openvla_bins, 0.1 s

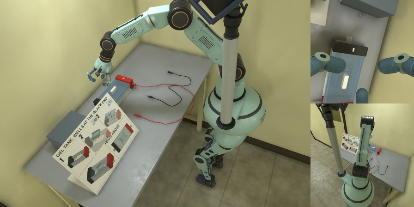R -297 -118 1262, -33 68 65, -71 -63 30, 48, tips 0 -32 133, 27 16 132, -28 16 133. Base. Camera 1078, -9 -67 -74

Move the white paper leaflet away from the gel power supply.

126 134 109 129 131 116 86 128 128 128 128 128 128 128 128 128 128 128 128
